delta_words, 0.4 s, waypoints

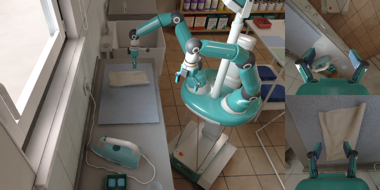R -50 960 1335, -1 100 -1, 4 -1 -100, 64. L 229 755 861, 0 100 0, 74 0 -67, 96. Camera 1080, 1 69 72, 100 -1 0

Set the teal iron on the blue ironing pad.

R left 6 up 20 near 163 tipnear 9 cw 5 tipleft 6 close 3 L near 1
